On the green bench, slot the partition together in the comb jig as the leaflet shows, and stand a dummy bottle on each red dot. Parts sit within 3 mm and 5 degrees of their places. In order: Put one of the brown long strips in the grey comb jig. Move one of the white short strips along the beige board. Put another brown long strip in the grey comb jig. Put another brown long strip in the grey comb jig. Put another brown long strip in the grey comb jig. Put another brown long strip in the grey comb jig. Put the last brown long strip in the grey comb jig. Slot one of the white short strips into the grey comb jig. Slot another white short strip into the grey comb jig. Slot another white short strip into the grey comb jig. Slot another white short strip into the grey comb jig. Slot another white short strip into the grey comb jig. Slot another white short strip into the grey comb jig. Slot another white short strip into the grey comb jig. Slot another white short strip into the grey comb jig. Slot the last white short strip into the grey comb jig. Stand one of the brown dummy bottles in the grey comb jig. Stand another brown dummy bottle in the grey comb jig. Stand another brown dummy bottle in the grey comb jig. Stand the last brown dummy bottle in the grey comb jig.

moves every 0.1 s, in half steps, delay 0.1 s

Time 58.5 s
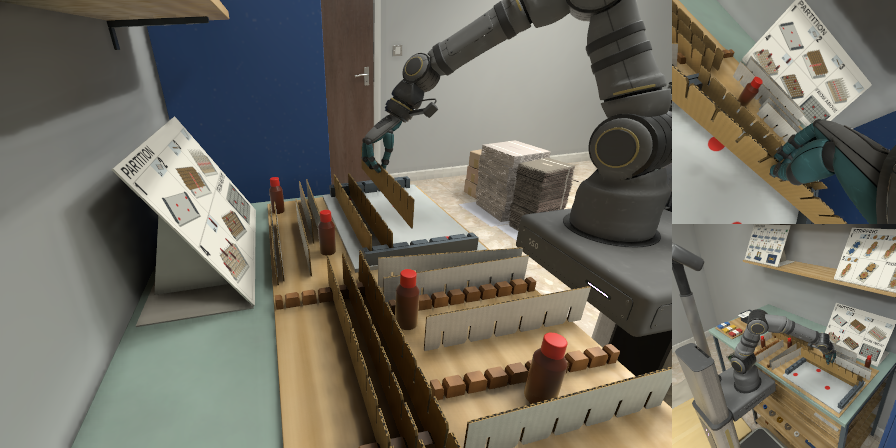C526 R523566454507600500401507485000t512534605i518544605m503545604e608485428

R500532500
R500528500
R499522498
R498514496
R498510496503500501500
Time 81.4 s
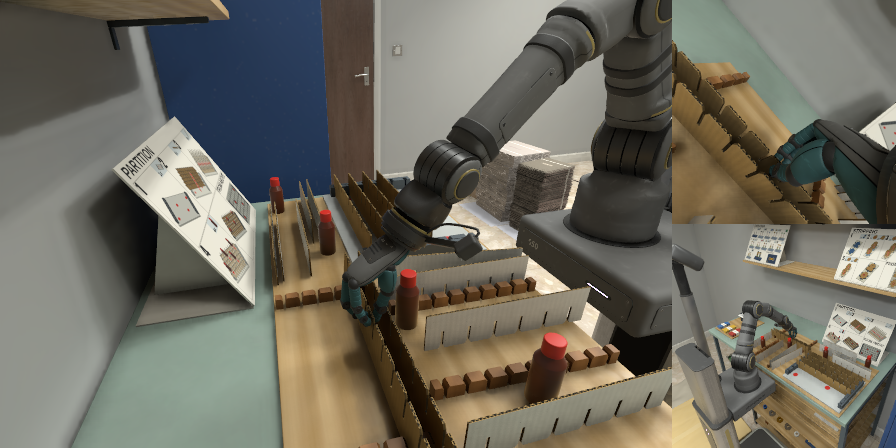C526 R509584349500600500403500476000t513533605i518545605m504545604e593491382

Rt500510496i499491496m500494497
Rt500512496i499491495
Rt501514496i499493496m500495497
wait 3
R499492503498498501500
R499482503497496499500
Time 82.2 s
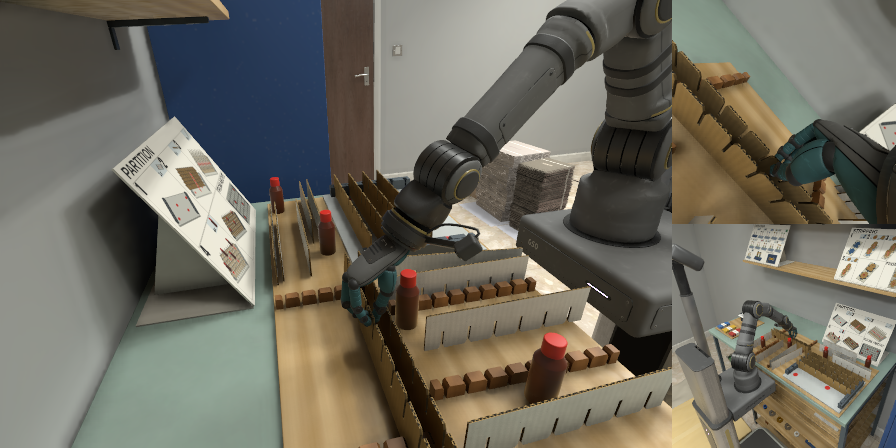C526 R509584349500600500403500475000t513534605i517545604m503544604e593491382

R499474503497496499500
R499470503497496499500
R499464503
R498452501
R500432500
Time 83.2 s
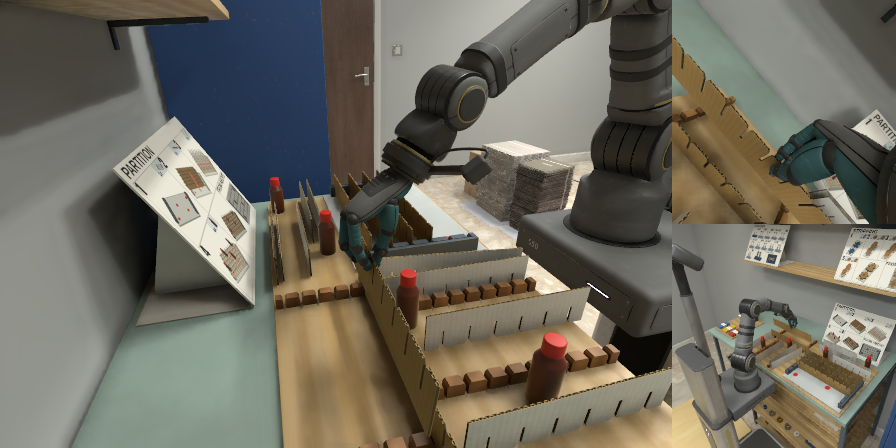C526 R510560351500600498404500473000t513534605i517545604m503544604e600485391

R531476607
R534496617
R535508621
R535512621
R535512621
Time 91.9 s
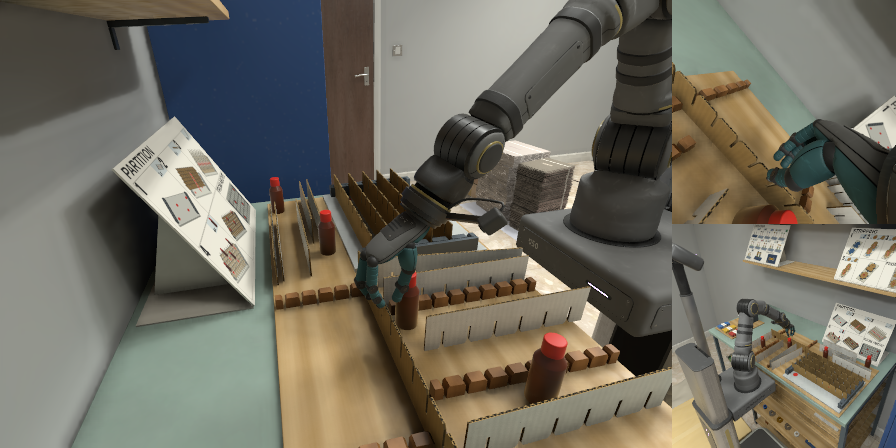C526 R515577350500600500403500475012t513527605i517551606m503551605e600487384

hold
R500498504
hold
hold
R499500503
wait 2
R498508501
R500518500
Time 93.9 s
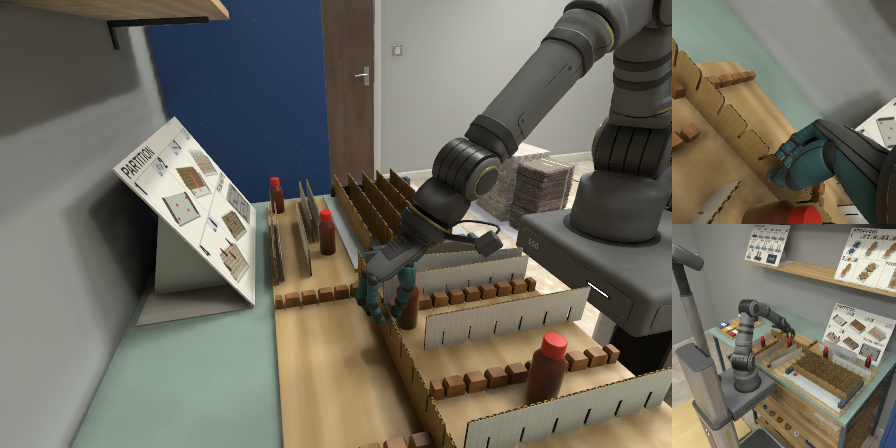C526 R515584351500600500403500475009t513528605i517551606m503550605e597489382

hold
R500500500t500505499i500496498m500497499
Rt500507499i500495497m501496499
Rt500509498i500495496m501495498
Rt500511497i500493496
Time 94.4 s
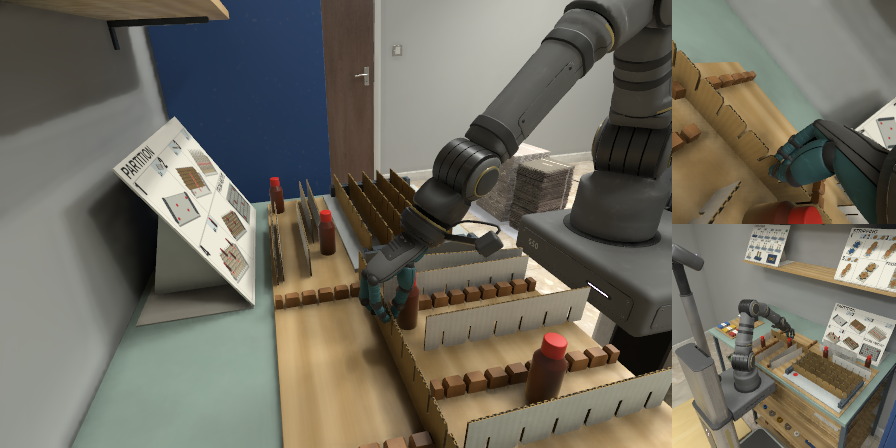C526 R515584351500600500403500475000t513532605i518545605m504544604e597489382

Rt500512495
Rt500513494i499492497m499496497
hold
hold
hold
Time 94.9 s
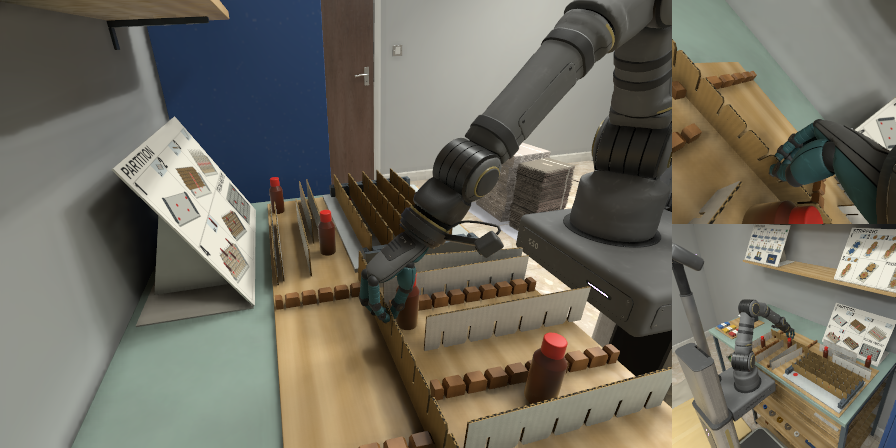C526 R515584351500600500403500475000t513533604i518544604m503544604e597489382

R499490503498502501500
R499482503496504500500
R499474503
R498470501497502499500
R498458501
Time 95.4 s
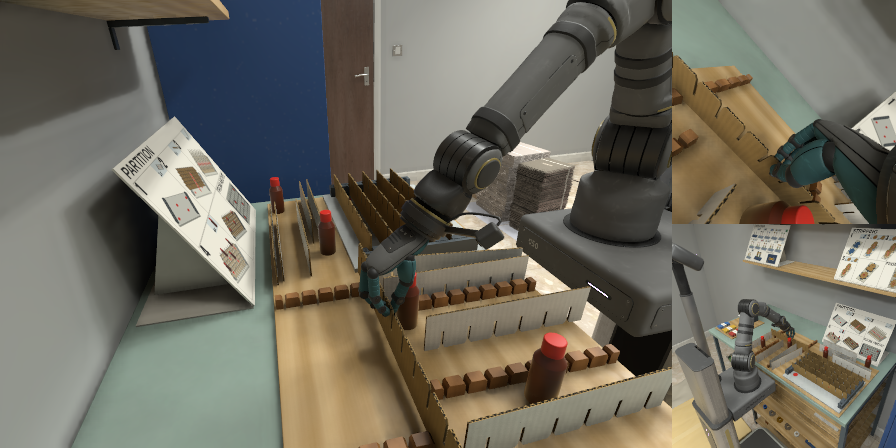C526 R515581351500600498403500477000t513533604i518544604m503544603e598488383

R498442501
R500422504
R503406512
R512406534
R520418561
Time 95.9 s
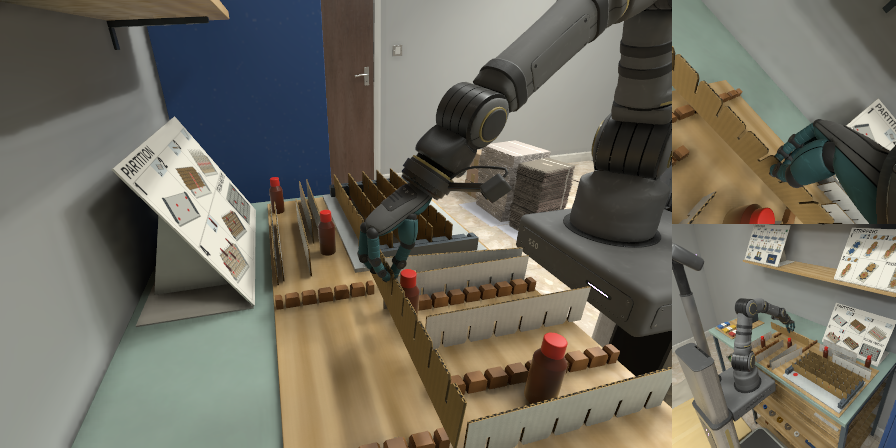C526 R516566352500600498403500477000t513533604i518544604m503544603e604484388

R531450592
R536478613
R541498622
R542506624
R540508625
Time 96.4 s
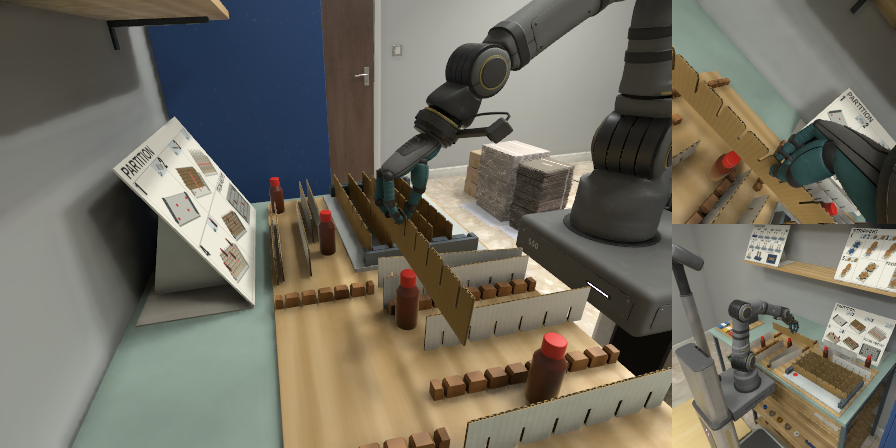C526 R523557374500600498403500477000t513533604i518544604m503544603e616479401

R540508625
R540508625
R542508626
R542508624e544508546
R542510624
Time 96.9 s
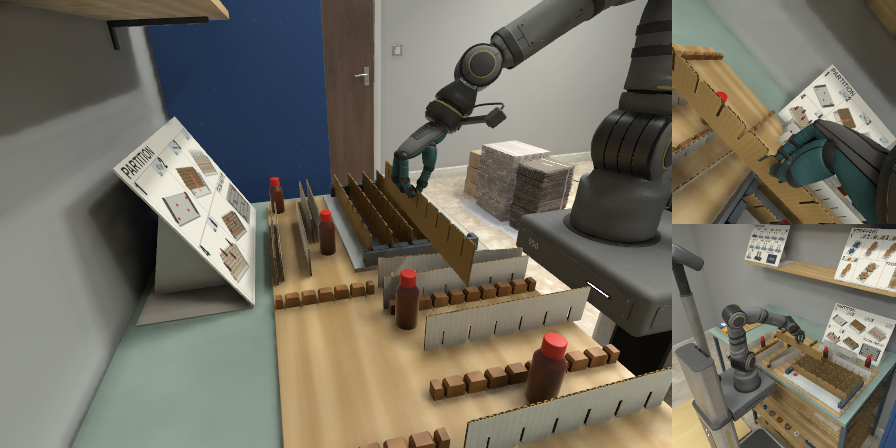C526 R533559402500600498403499477000t513533604i518544604m503544603e628479412

R540510625
R540510625
R540508625
R540508625
R540508625
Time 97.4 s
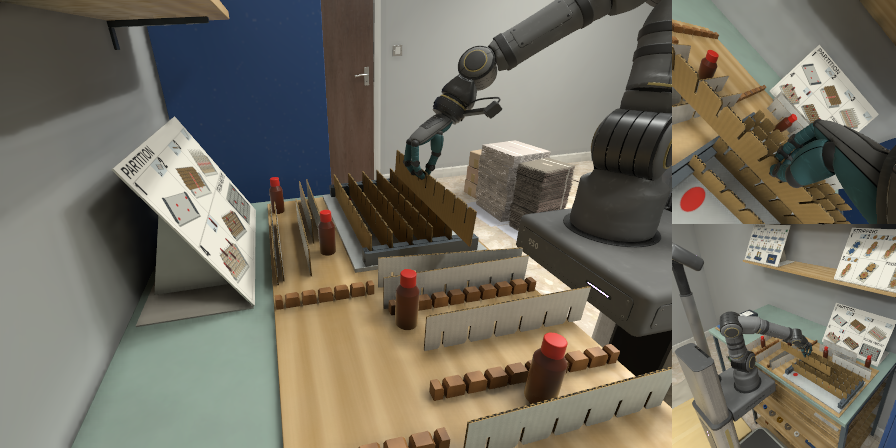C526 R543561430500600497403499477000t513533604i518544604m503544603e636481421

R540508625
R538516621
R536524612
R524534577
R514540542
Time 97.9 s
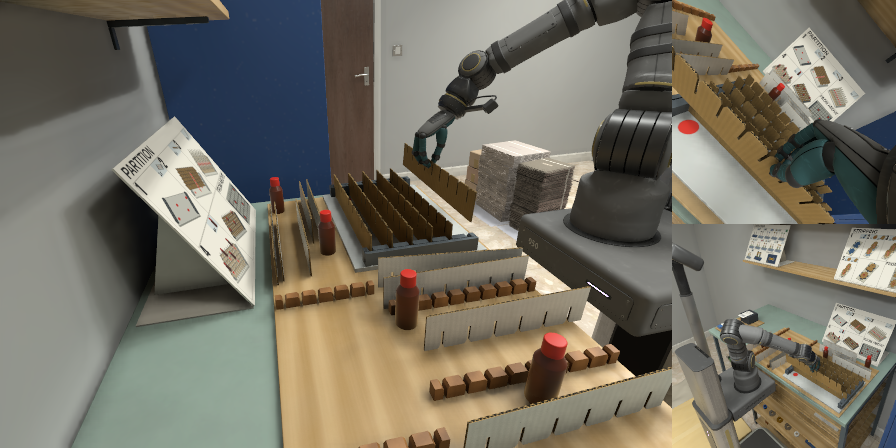C526 R552565457500600497403499477000t513533604i518544604m503544603e638485430

R502530514
hold
R498502501
hold
hold
R497504499501500497500
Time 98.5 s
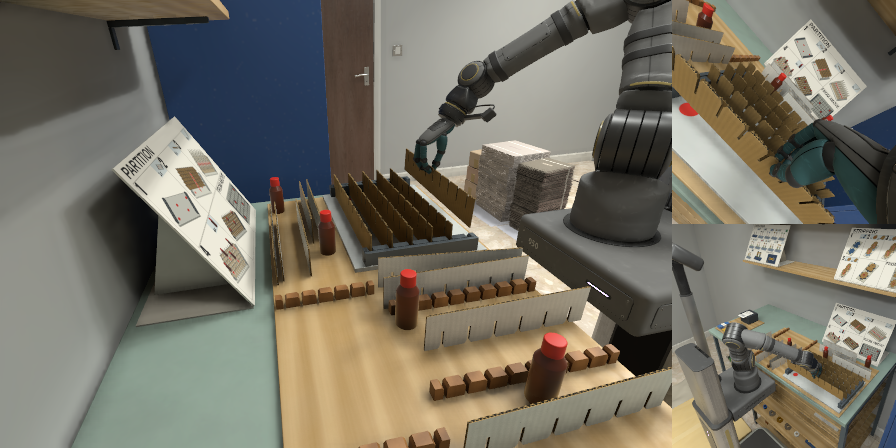C526 R553570460500600498403500477000t513533604i518544604m503544603e638487434

R496510500502500495500
R494514501504500494500
R494516501504498494500
R496516500
R497516499503500496500
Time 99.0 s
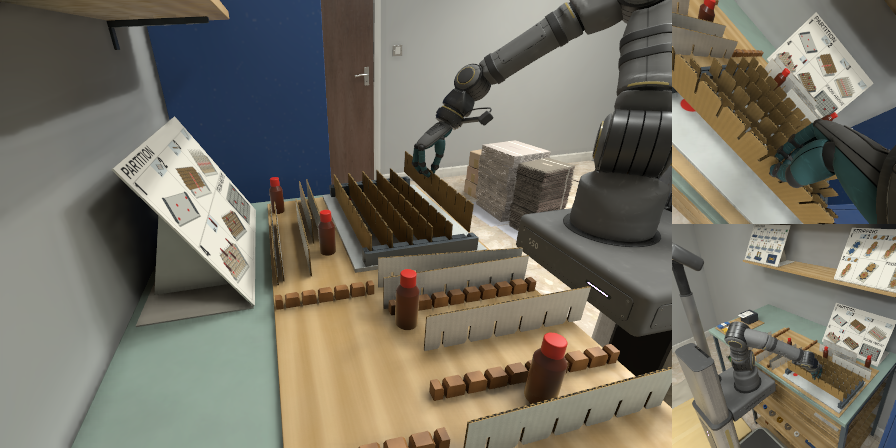C526 R553572460504600500403504477000t513533604i518544604m503544603e635487435

R498514496
R498510496502500499500
R500508496
R500506496
R500508496
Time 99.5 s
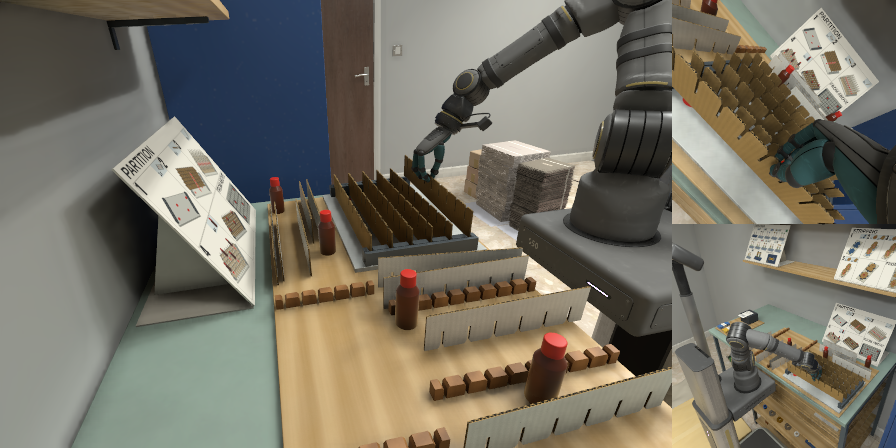C526 R553575460505600501403505477000t513533604i518544604m503544603e634487436

R499508498
R498512501498500501500
R496514502497500499500
R496520502497500499500
R497524504497500499500
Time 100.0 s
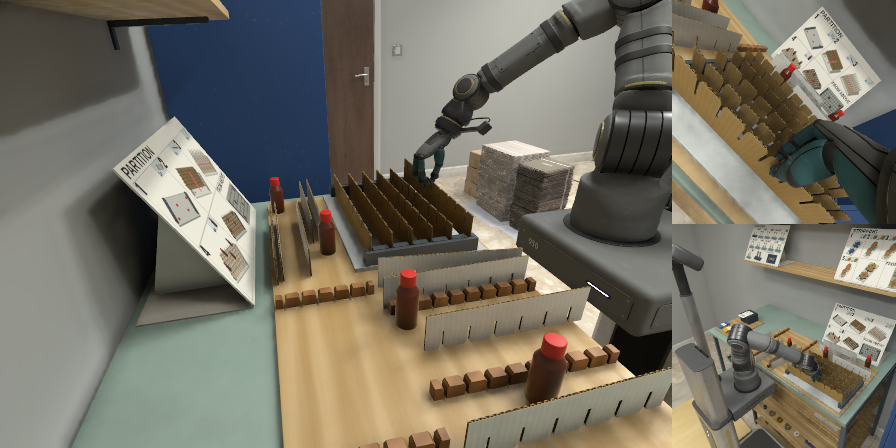C526 R553577460505600500403505477000t513533604i518544604m503544603e634488437

R499526503497500499500
R499522503497500499500
hold
hold
hold
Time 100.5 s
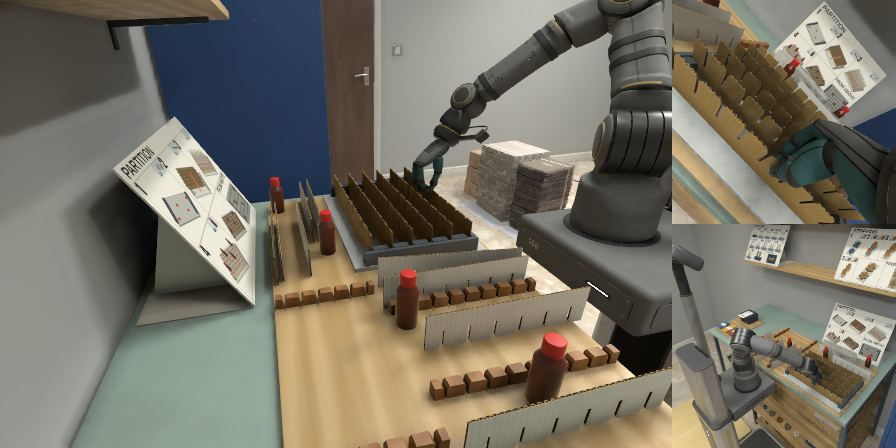C526 R553582460506600498403505477000t513533604i518544604m503544603e633490442

hold
hold
R497500499
R498500496
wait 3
Rt499501500i500500501m500500501
Ri500499500m501500500
Rt500500499i500500499m500500499
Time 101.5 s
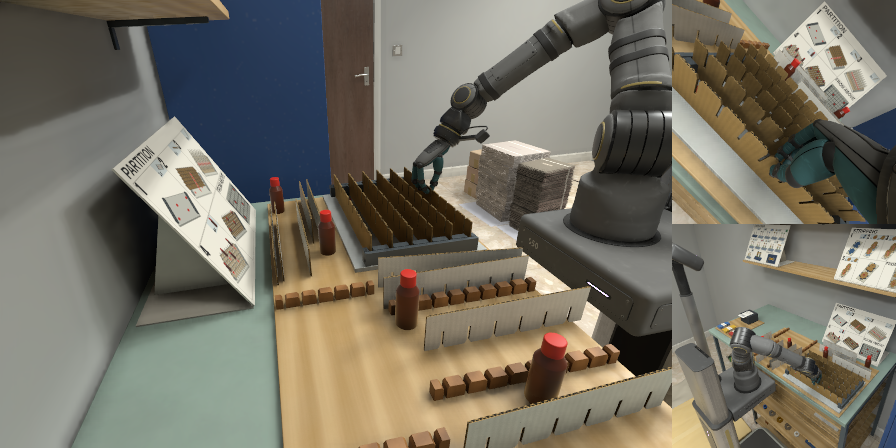C526 R553582460506600498403505476000t513532604i518545605m503544604e633490441

Rt500500499i500501499m500501499
R498494501t500499500i500502500m499502500
R497482499t500498500i500503500m500503500
R493452490t500497500m500503500
R489428481500502500500m500503501
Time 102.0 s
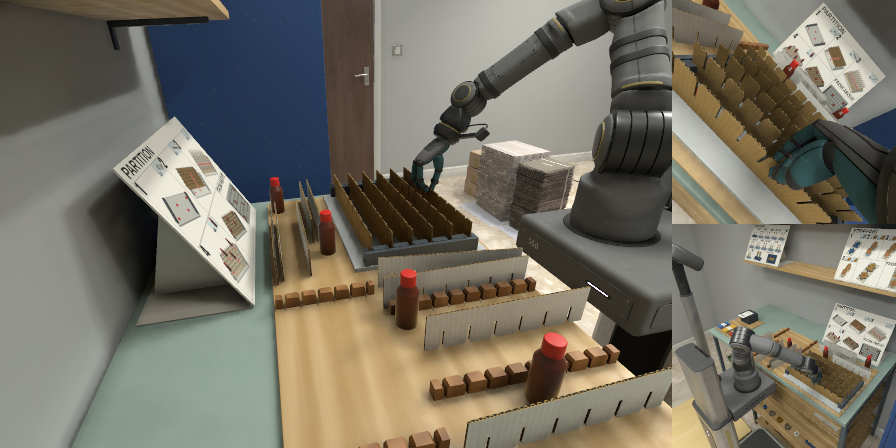C526 R553580460506600498403505477005t512530604i518547604m503547603e633490441

R485430469501514502500t500498500i500502501m500503501
R481450460501528502500i500503501
R479474452500540500500t500499500m501502501
R476488449500544500500
R473500444500544500500
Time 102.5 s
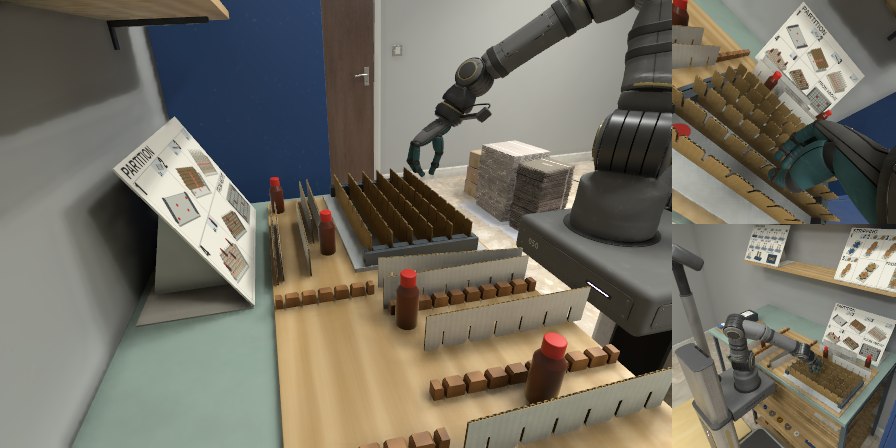C526 R549568452504600498400504494011t512528604i518551605m503551605e633482426

R473504440501544502500
R472508436501544502500
R472506436501544502500
R471506434501544502500
R470506432499544503500
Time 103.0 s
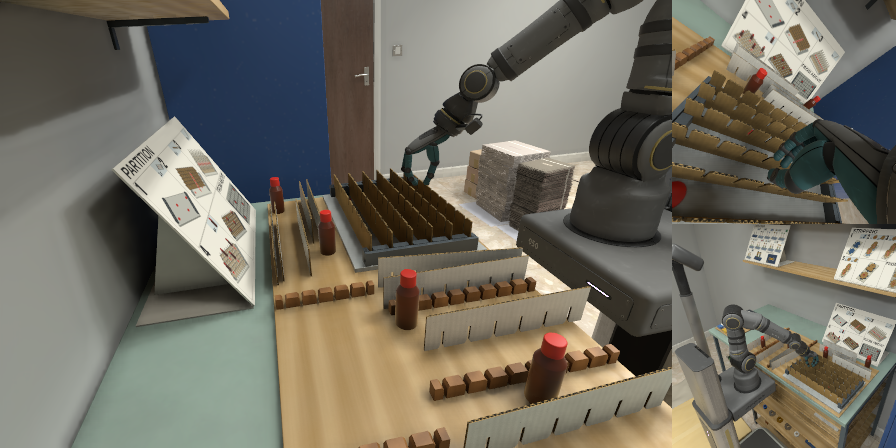C526 R543569438503600498404504529011t512528604i518551605m504551605e629479412

R474506432498544501500
R479506433500544500500
R487506431501546502500
R493506430501546502500
R500504431502546504500
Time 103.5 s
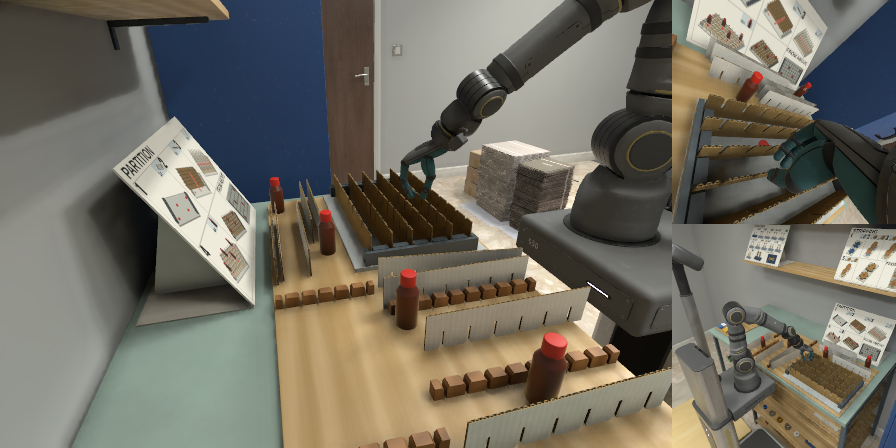C526 R539571423502600497420503560011t512528604i518551605m504551605e625478404

R507504432503546501500
R512506432503546501500
R516506431500544500500
R516506431500544500500
R515506429500544500500
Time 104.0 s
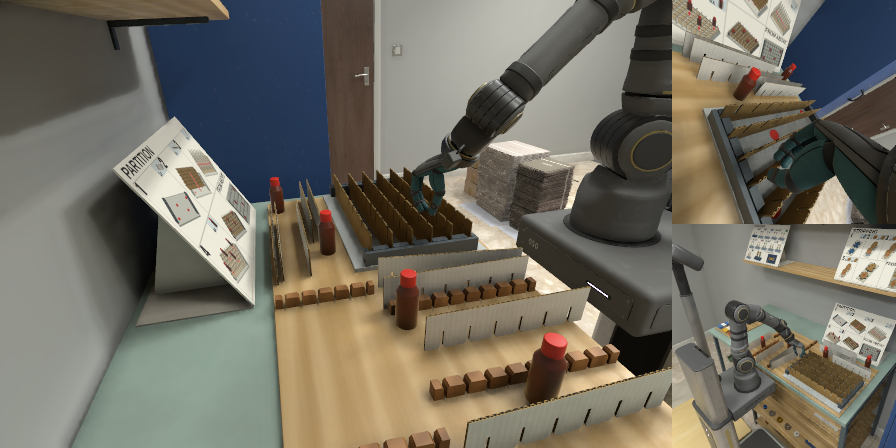C526 R541572408500600498445501584011t512528604i518551605m504551605e620478402

R515508429502546499500
R516508431502544499500
R515508433502544499500
R515510438500542500500
R511516453499530498500
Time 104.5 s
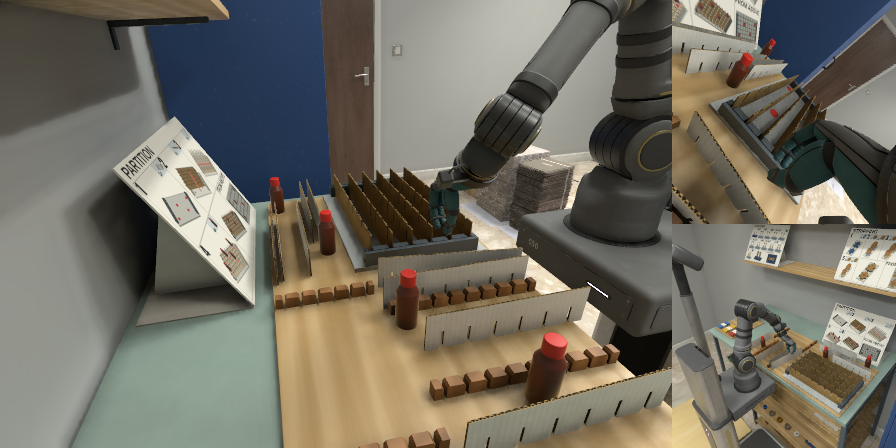C526 R545573392500600500478500597011t512528604i518551605m504551605e609480400

R506522471499518498500
R501518488
hold
hold
R501500502500500500500
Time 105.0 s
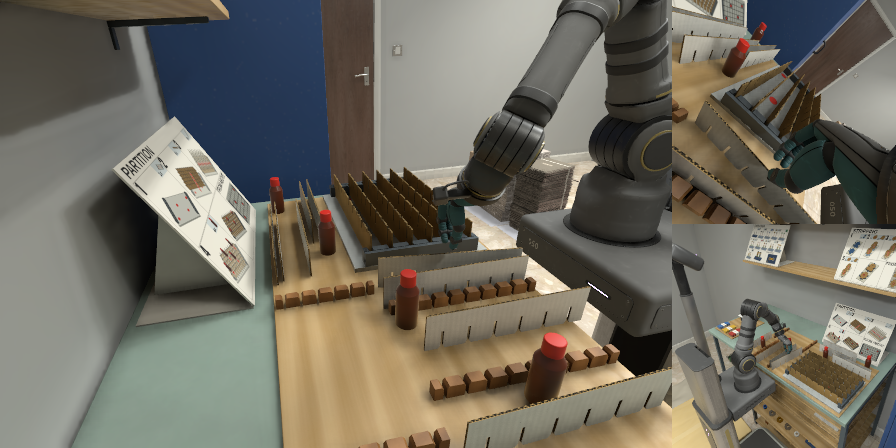C526 R546577386500600500489500599011t512528604i518551605m504551605e601483399

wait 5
R499500503
hold
hold
R498508501
R498518501
R498526501
R498530501
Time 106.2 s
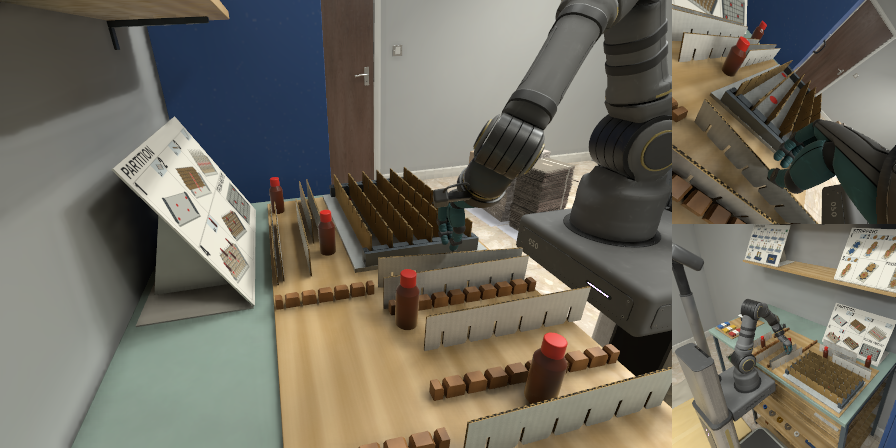C526 R546578387500600500489500599011t512528604i518551605m504551605e600483399

R500528500
R500524500
R498514501
hold
hold
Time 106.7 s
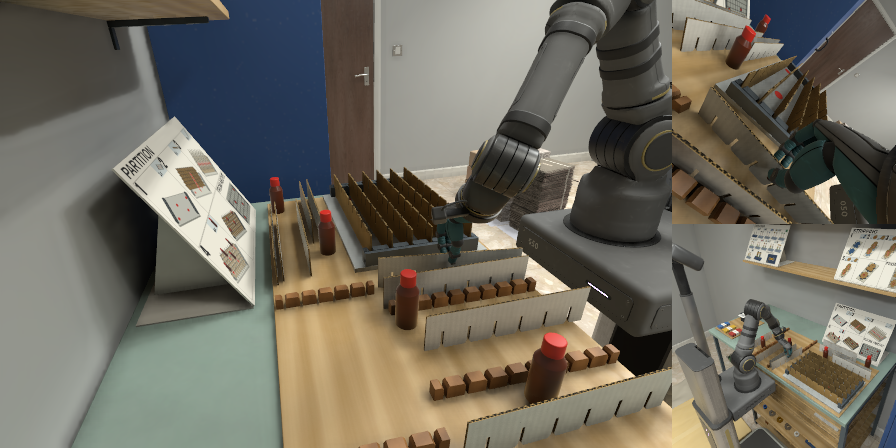C526 R546584387500600500489500599011t512528604i518551605m504551605e597485398

hold
Rt501505501i500493500m500493499
Rt501507500
Ri500494499
hold
Rt500505498i500496498m500498499
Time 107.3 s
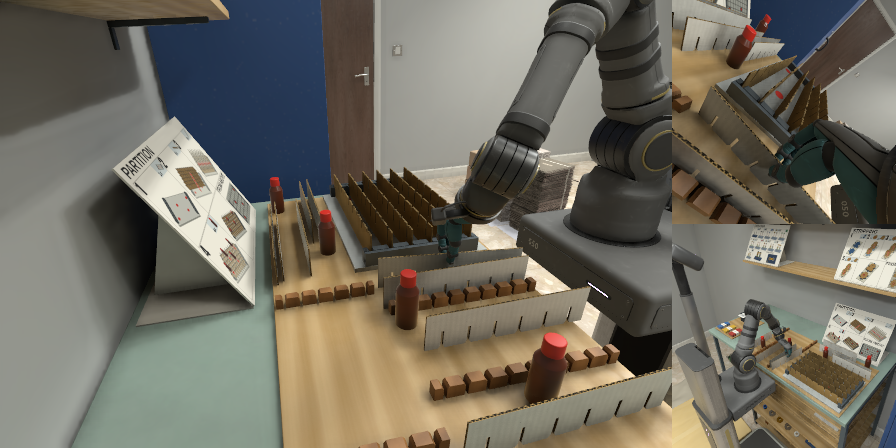C526 R546584387500600500489500599001t513532605i518545605m504545604e597485398

Rt501507498i499495498m500497499
Rt501509497i499494498m500496498
Rt501511497i499493498m500496498
Rt501512496i500492497m500496498
Rt501514496i500491497
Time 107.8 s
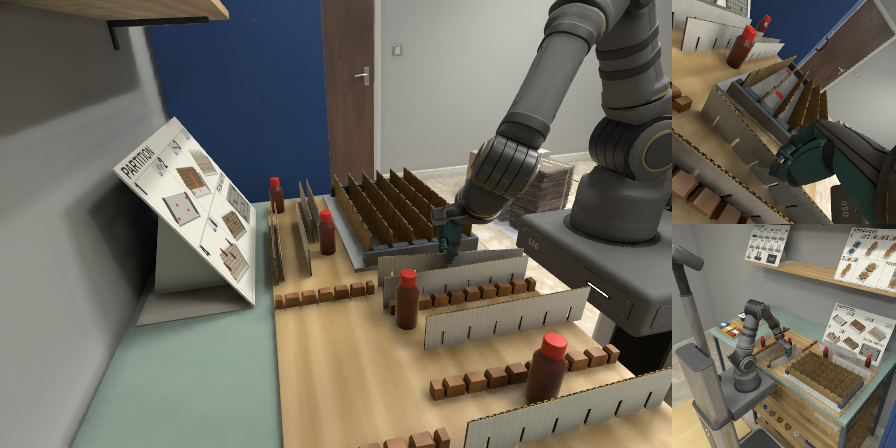C526 R546584386500600500489500599000t513533604i517545605m503544604e597485398

hold
hold
hold
R500480500
R501458502
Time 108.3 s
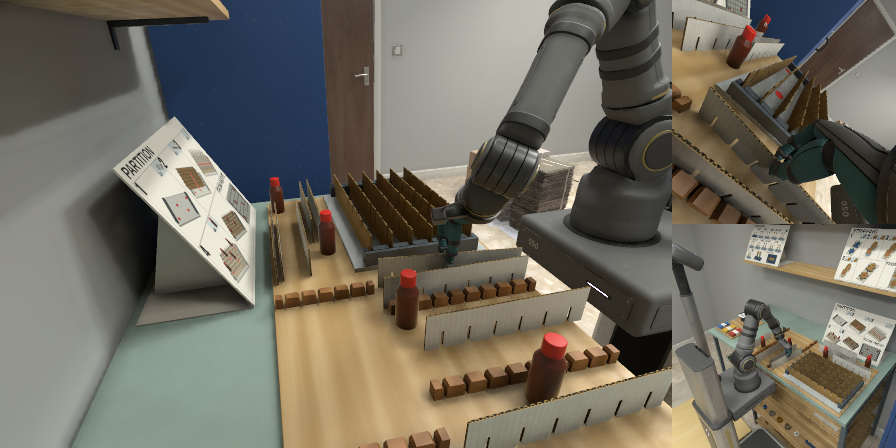C526 R546584386500600500489500599000t513533605i518544605m503544604e597485398

R498428505
R497410512
R490406536
R484416563
R476442594500498500500
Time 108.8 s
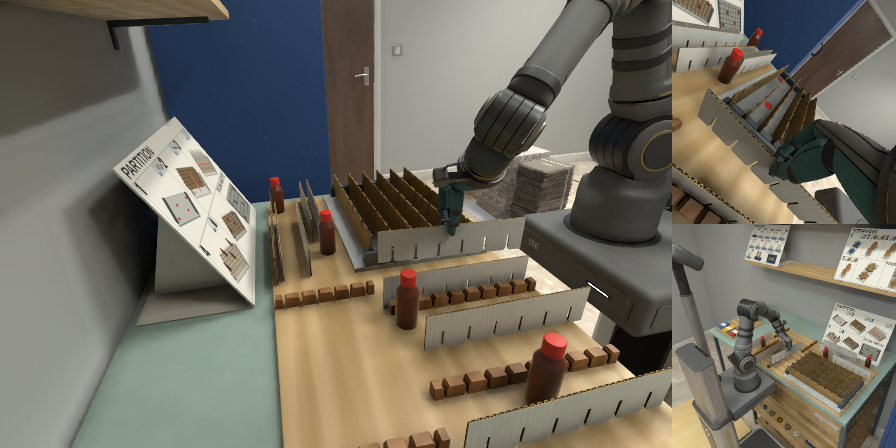C526 R545569389500600500489500599000t513533605i518544605m503544604e607481400

R470468614500496500500
R469488626500494500500
R469494630
R469496630500496500500
R469496630500496500500
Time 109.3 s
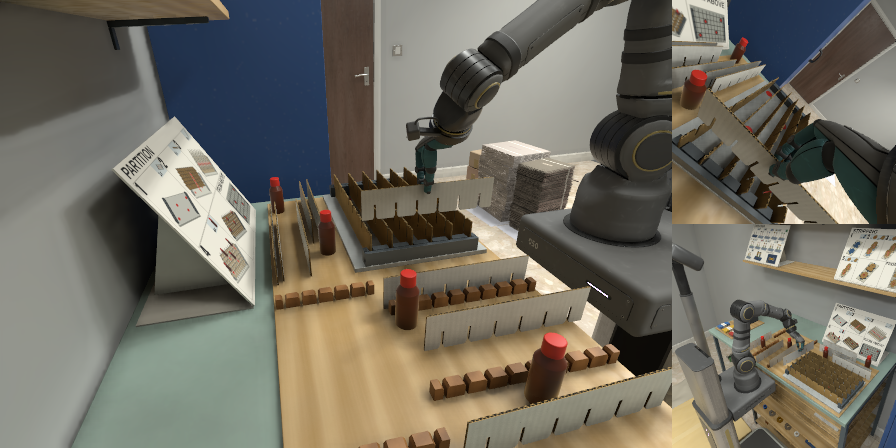C526 R539561413500600499486501599000t513533605i518544605m503544604e614479403

R469496630500496500500
R468496628500496500500
R468498628500496500500
R466498629501494502500
R467498631501494502500
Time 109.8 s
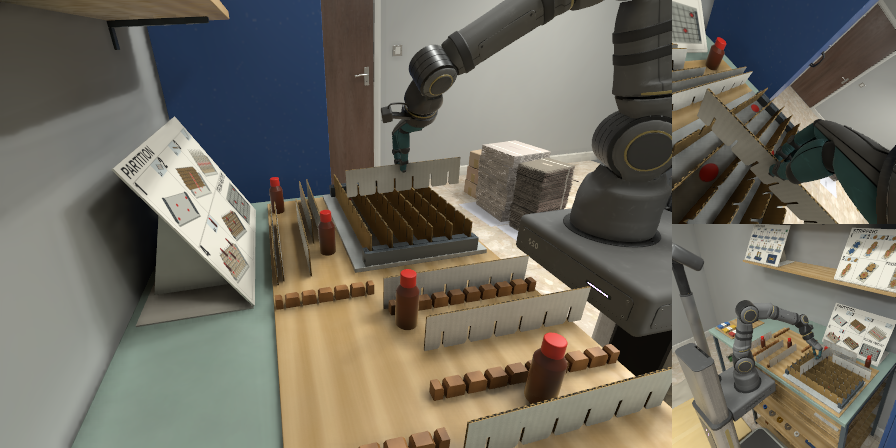C526 R533560442501600498483502599000t513533605i518544605m503544604e610480408

R467498631
R468498628498496501500
R468498628498496501500e455528555
R467498626501496502500e458532560
R468500619501496502500
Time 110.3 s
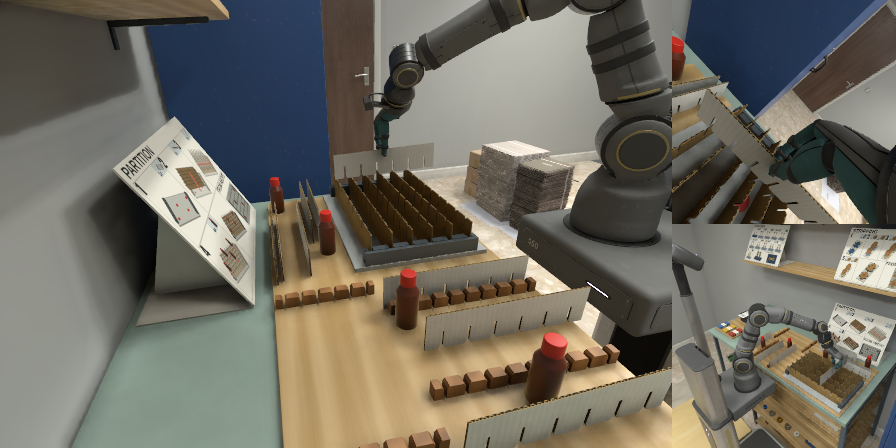C526 R526559471501600497479503598000t513533605i518544605m503544604e600484417

R474510590501496502500
R483520557
R491518527
R495510509
hold
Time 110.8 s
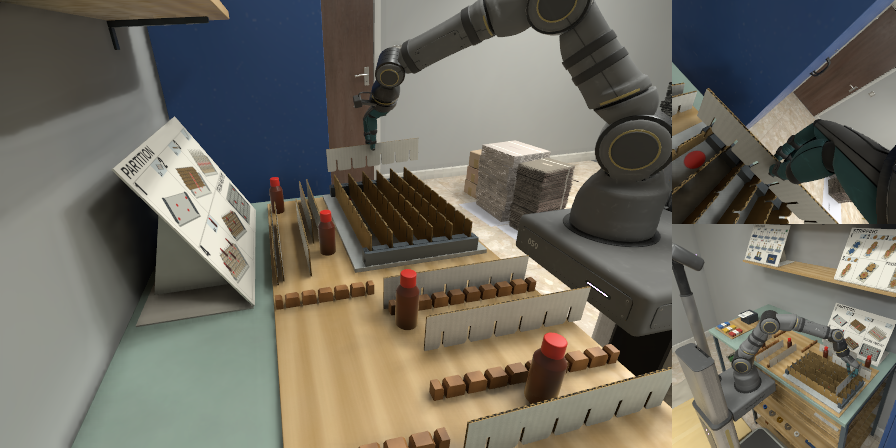C526 R522561490501600497477503597000t513533605i518544605m503544604e593491427

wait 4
R499500498
hold
hold
R499498498
hold
hold
hold
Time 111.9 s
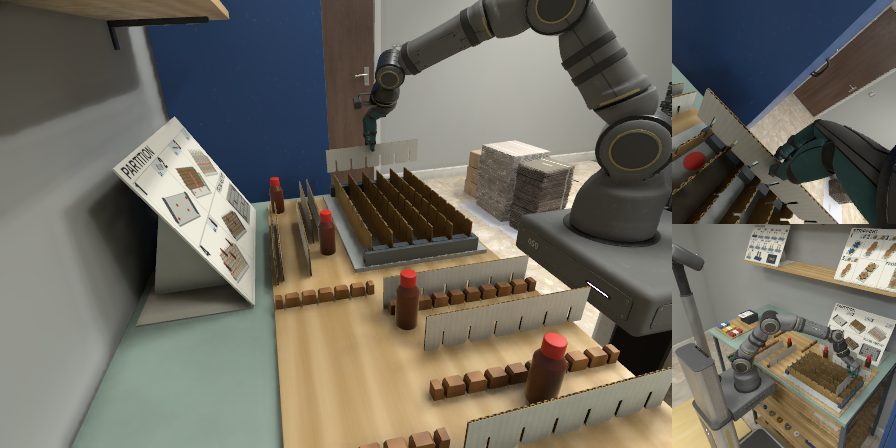C526 R521562490500600498477502597000t513533605i518544605m503544604e593491427

R498508501498500501500
R498516501498502501500
R498520501496502502500
R497522499
R497526499499502503500
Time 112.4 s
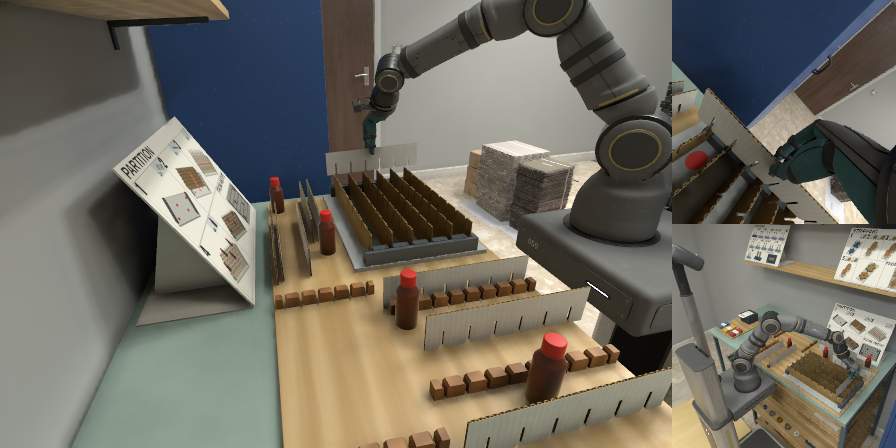C526 R521565490500600496478504597000t513533605i518544605m503544604e593491427

R500532500
R500538500
R500540500
R500536500
R500534500
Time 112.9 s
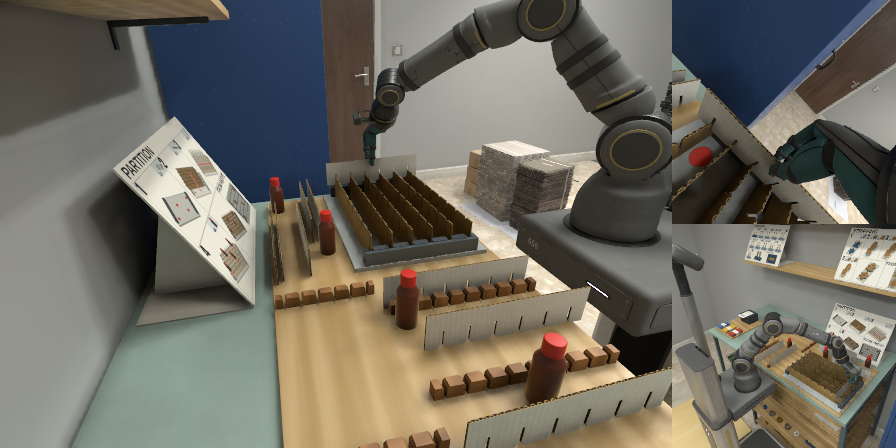C526 R521572490499600496479504598000t513533605i518544605m503544604e591493428

R500536500
R499538498
R499536498
R499526498
R500516500
